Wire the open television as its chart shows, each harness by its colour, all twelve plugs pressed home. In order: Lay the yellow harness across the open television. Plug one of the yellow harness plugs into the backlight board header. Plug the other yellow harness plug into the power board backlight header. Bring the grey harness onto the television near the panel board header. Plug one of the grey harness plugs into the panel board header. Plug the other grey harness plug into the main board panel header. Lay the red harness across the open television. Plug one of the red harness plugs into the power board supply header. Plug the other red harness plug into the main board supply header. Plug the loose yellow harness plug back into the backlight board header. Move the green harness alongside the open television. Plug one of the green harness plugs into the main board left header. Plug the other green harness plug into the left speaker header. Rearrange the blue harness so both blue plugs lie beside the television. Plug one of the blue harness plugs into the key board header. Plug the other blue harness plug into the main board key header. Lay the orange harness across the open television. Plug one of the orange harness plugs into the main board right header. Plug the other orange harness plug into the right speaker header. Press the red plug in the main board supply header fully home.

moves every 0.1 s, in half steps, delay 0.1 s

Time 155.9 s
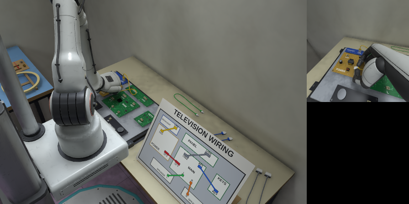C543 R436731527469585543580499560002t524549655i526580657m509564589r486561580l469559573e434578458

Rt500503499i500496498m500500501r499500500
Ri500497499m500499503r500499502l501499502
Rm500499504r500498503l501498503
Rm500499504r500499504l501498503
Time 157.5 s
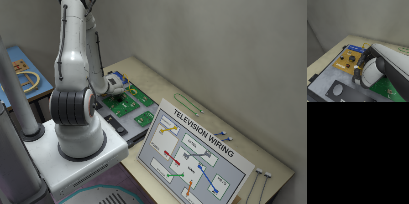C543 R436736527463585538571500571002t526548654i526581657m509563596r486559585l469557577e439582463

hold
hold
hold
hold
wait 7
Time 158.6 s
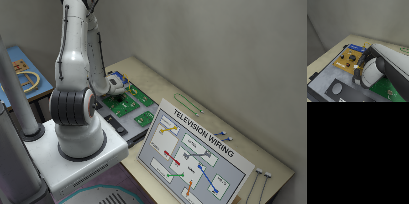C543 R436736527462585537569500572002t526548654i526581657m509563596r486559585l469557577e440582463

hold
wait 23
R500502498t499505499i500494498l501500500
R500500498t500508498i501492497m500500498r500501498l501501498
Rm500500496r500501497l501501497
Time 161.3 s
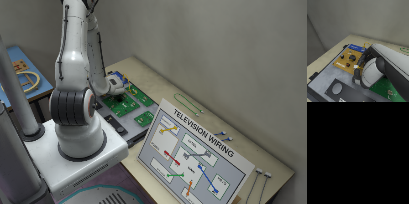C543 R436736527462585537569500572002t525548654i526581657m509563596r486559585l469557577e440582463

Rt500508497m500500496r500501496
Rm500501496r499501497l500501498
hold
hold
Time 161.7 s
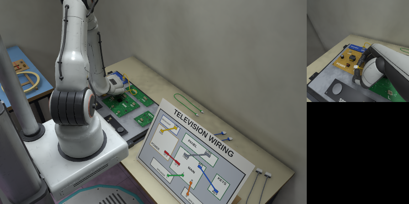C543 R436736527462585537569500572002t525549655i526581657m509563591r486560581l469558574e440582463

hold
R502492498t500509497i501491496r500501499l500500499
R502480500t500513495i502488494
R497464506500496496500t501511495i502489494
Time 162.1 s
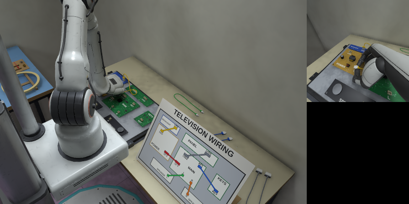C543 R436734527462585537569500572002t524549655i526581657m509564590r485561580l468559573e440580461

R490452517497490492500t501508497i502492496m500500499r500500499
R478446533496478483500t501506498i501493497
R470442549495468475500t501507497
R467444552496462469500t501506498
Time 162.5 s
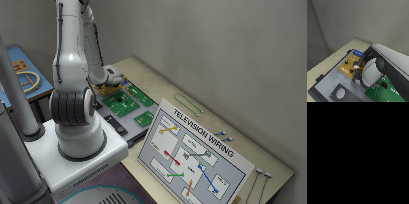C543 R433725532467589531560495580002t524549655i526581657m509564589r486561580l468559572e438574453

R469446551499458464500t501507497
R477454541503460460500t501508496i502491495
R484462532507462457500t501510496i502490495
R491470527510462455500t501511495i502489494
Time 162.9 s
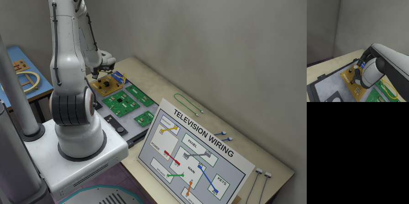C543 R428714543489597524526480594002t524549654i526581657m509564589r486561579l468559572e434569445

R498476520510464453500t501512495i502488494
R502482516510466451500t502513494i503487493
R504486515510466449500
R506492513510468449500
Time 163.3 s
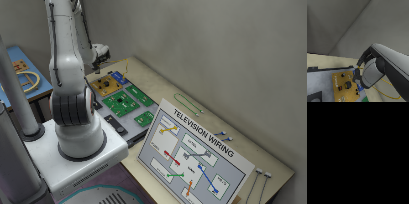C543 R429709548519593532490470595001t524550654i527581657m509564589r486561579l468559572e432569445

R509498509508470449500
R515504510507470446500
R517512512507472446500
R520526515503474446500
